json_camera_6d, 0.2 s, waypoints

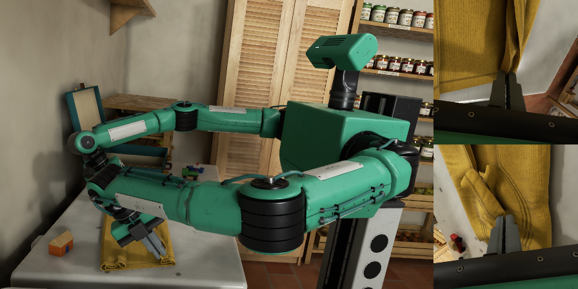R -304 164 1026, 46 81 37, -85 52 -10, 2. L -137 256 761, 45 82 36, 85 -52 11, 3. Base. Camera 473, 11 -97 -24
{"right": {"position": [-0.304, 0.164, 1.026], "rotation": [0.276, 0.263, -0.925, -0.846, 0.522, -0.104], "gripper": 0.002}, "left": {"position": [-0.137, 0.256, 0.761], "rotation": [-0.274, -0.256, 0.927, 0.850, -0.516, 0.109], "gripper": 0.003}, "base": [0.000, 0.000, 0.000]}

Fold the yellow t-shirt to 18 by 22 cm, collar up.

{"right": {"position": [-0.304, 0.164, 1.026], "rotation": [0.277, 0.257, -0.926, -0.842, 0.529, -0.105], "gripper": 0.023}, "left": {"position": [-0.138, 0.256, 0.760], "rotation": [-0.282, -0.256, 0.924, 0.847, -0.518, 0.115], "gripper": 0.021}, "base": [0.000, 0.000, 0.000]}
